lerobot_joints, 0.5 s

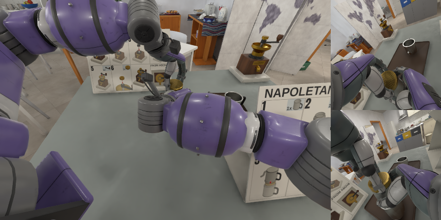R joints 115 -14 -99 90 -162 93 -12, 516 263 119, 54 66 -53, 78 -63 0, 54, tips 17 11 125, 23 80 126, 7 80 126, -10 43 56. L joints 147 71 -104 121 73 -69 52, 516 264 167, 0 0 -100, -100 2 0, 57, tips 15 -11 124, 24 -83 125, 6 -82 125, -10 -40 66. Torso joints 328. Base. Head 37 43. Camera 179 50 413, 58 44 -69, 60 -80 0
{"right_j1.pos": 115.3, "right_j2.pos": -14.3, "right_j3.pos": -99.0, "right_j4.pos": 90.4, "right_j5.pos": -162.1, "right_j6.pos": 93.0, "right_j7.pos": -11.8, "right_grip.pos": 56, "right_thumb_x.pos": 17.4, "right_thumb_y.pos": 11.4, "right_thumb_z.pos": 124.6, "right_index_x.pos": 23.2, "right_index_y.pos": 80.2, "right_index_z.pos": 125.6, "right_middle_x.pos": 6.7, "right_middle_y.pos": 80.0, "right_middle_z.pos": 125.6, "right_ring_x.pos": -10.3, "right_ring_y.pos": 42.9, "right_ring_z.pos": 55.9, "left_j1.pos": 147.4, "left_j2.pos": 71.2, "left_j3.pos": -104.3, "left_j4.pos": 120.9, "left_j5.pos": 72.5, "left_j6.pos": -69.4, "left_j7.pos": 52.4, "left_grip.pos": 60, "left_thumb_x.pos": 15.4, "left_thumb_y.pos": -10.6, "left_thumb_z.pos": 124.4, "left_index_x.pos": 23.7, "left_index_y.pos": -83.4, "left_index_z.pos": 125.2, "left_middle_x.pos": 6.3, "left_middle_y.pos": -82.3, "left_middle_z.pos": 125.5, "left_ring_x.pos": -9.8, "left_ring_y.pos": -39.9, "left_ring_z.pos": 65.8, "t1.pos": 328.4, "forward.pos": 0.0, "left.pos": 0.0, "turn_left.pos": 0.0, "pan.pos": 37.0, "tilt.pos": 43.4}

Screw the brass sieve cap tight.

{"right_j1.pos": 115.3, "right_j2.pos": -14.2, "right_j3.pos": -98.9, "right_j4.pos": 90.4, "right_j5.pos": -162.0, "right_j6.pos": 92.9, "right_j7.pos": -11.8, "right_grip.pos": 40, "right_thumb_x.pos": 19.6, "right_thumb_y.pos": 50.2, "right_thumb_z.pos": 114.5, "right_index_x.pos": 21.6, "right_index_y.pos": 59.7, "right_index_z.pos": 122.2, "right_middle_x.pos": 6.6, "right_middle_y.pos": 61.1, "right_middle_z.pos": 121.0, "right_ring_x.pos": -10.3, "right_ring_y.pos": 43.0, "right_ring_z.pos": 56.0, "left_j1.pos": 143.1, "left_j2.pos": 72.0, "left_j3.pos": -101.4, "left_j4.pos": 104.8, "left_j5.pos": 108.3, "left_j6.pos": -60.6, "left_j7.pos": -17.8, "left_grip.pos": 40, "left_thumb_x.pos": 17.4, "left_thumb_y.pos": -50.3, "left_thumb_z.pos": 114.2, "left_index_x.pos": 22.1, "left_index_y.pos": -60.2, "left_index_z.pos": 121.5, "left_middle_x.pos": 5.7, "left_middle_y.pos": -61.3, "left_middle_z.pos": 119.6, "left_ring_x.pos": -9.8, "left_ring_y.pos": -40.0, "left_ring_z.pos": 60.1, "t1.pos": 328.0, "forward.pos": -0.1, "left.pos": -0.2, "turn_left.pos": 0.0, "pan.pos": 37.0, "tilt.pos": 43.4}
